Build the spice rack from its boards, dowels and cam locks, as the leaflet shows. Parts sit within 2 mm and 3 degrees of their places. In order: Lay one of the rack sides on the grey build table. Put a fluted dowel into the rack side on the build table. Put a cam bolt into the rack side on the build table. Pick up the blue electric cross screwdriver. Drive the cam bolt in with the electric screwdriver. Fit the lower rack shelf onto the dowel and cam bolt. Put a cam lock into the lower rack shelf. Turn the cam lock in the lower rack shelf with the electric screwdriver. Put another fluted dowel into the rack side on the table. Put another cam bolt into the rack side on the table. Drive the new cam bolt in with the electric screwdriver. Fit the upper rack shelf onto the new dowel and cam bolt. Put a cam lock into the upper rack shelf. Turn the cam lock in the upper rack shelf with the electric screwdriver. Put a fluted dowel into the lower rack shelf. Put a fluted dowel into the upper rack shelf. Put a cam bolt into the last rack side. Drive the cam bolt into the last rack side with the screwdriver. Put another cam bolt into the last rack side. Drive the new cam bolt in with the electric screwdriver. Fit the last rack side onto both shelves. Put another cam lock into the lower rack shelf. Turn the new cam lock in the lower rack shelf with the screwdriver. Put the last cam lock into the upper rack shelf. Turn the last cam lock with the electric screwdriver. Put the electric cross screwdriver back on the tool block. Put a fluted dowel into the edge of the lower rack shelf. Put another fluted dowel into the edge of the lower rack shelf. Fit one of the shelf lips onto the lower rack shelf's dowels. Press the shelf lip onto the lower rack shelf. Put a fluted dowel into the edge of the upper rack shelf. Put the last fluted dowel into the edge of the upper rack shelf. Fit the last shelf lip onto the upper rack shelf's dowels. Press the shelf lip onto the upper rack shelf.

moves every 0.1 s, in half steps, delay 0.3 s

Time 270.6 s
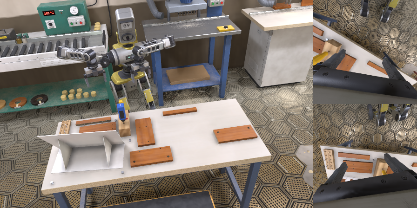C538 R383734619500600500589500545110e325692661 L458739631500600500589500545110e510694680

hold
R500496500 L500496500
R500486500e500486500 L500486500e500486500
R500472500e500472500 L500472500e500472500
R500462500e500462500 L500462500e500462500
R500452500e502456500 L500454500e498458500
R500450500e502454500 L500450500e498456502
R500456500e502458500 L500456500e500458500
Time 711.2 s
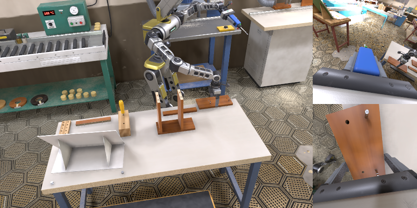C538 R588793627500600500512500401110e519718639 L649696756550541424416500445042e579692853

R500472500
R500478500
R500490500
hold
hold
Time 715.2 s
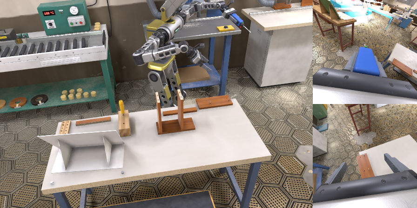C538 R571711615575567498498500400110e460692624 L655697763555541428421500439042e578692855

hold
hold
hold
R506502513523496492460
R511506524547494484460
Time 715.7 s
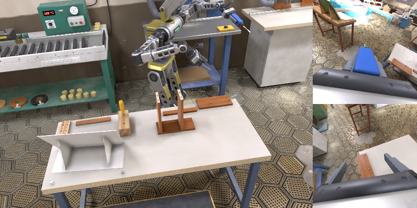C538 R570710615575566498497500400110e459692624 L655696763555541427420500439042e578692855

R514508525553496482460
R514506522554496484474
R514508522554498484500
R513510520555500486500
R511512517556502487500
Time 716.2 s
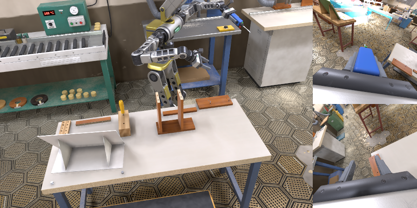C538 R572712620580557518502527404058e458692624 L655696763555541427420500439042e578692855

R511512517556504487500
R511514517556504490500
R511516514556504490500
R511518514557504492500
R511518514557506492500
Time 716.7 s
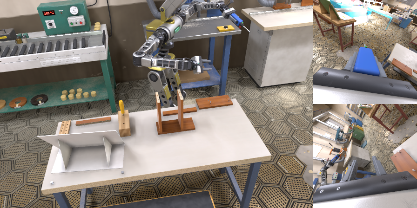C538 R576715625586530541508572431044e459694624 L655696763555541427420500439042e578692855

R511518514557506492500
R510520512556504495500
R510522512556502495500
R510522512558502494500
R510522515558502494500
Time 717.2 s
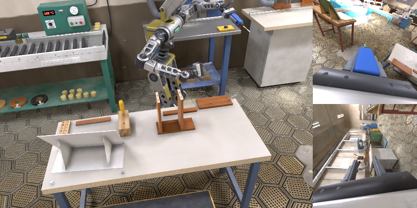C538 R579720629590496544513598483044e464698622 L655696763555541427421500439042e578692855

R510522515556502495500
R511524517556500495500e528532499
R509524518556498495500
R509524518556496495500
R509528521556496495500
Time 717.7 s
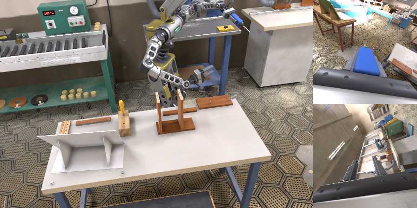C538 R582727633589470533518592536044e470707622 L655696763555541428421500439042e578692855

R510528520555496493500
R511528521555496493500
R510530522555494493500
R509530525557494492500
R511530524557494492500
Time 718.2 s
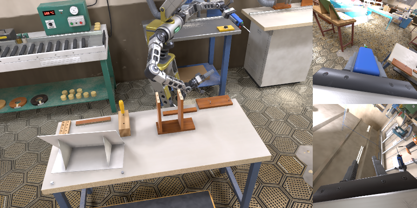C538 R585734638586451514520558579044e478719623 L655696763555541428421500439042e578692855

R511532524554496491500e532546524
R511534524553496490500
R511534524555496489500
R511536524557498489500
R511538524556498487500
